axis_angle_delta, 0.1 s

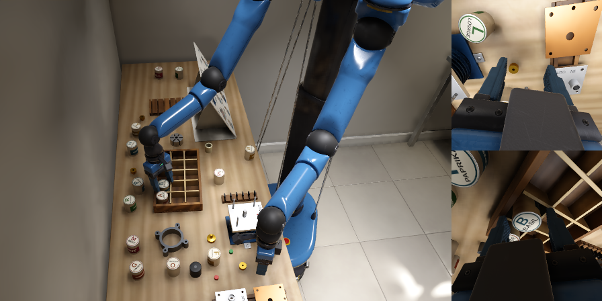R 602 -181 905, -2 21 -98, -100 -7 0, 59. L 603 307 947, 0 0 -100, 82 57 0, 59. Base. Camera 1138 588 2017, -53 -46 -71, -69 72 5

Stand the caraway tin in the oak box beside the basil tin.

right position: -0.3 -0.2 2.4; rotation: -0.31 0.09 -0.95 1.6
left position: 0.0 0.0 0.0
base: 0.0 0.0 0.0
